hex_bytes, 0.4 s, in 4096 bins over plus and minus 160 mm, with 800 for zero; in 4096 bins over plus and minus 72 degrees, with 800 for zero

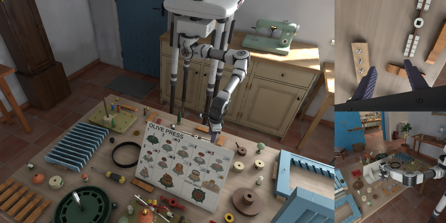R 261 871 827, -1 100 0, -3 0 100, 53. Base. Camera 972, 1 64 77, 100 -2 0

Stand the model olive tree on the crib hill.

2A37087FB7FF80A6A784A800800800
